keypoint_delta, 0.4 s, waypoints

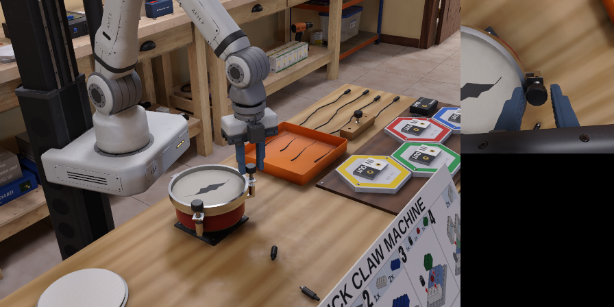R 16 549 942, 0 100 0, 94 0 35, 32. Base. Camera 673, -3 48 88, 100 5 0

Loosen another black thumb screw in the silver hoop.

R500500500505500546495500454 B500500500
